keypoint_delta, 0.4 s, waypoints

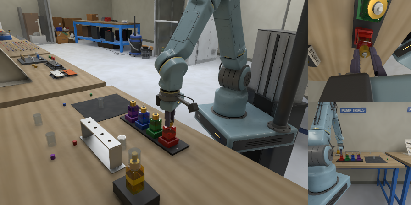R 54 351 647, 0 100 1, 50 0 87, 22. Base. Camera 448, 1 40 92, 100 -2 0

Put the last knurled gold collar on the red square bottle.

R495501509490500535513500468 B500500500
